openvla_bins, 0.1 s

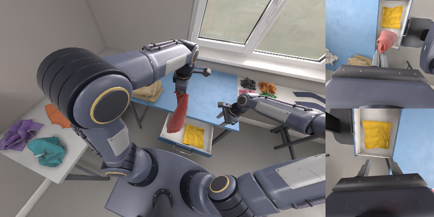R 358 81 684, -17 53 83, 15 -82 55, 55. L 104 -88 561, 13 44 89, -31 87 -38, 2. Base. Camera 1555, 0 -56 -83

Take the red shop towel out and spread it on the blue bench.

128 128 128 128 128 128 128 129 120 119 129 131 126 0 128 128 128
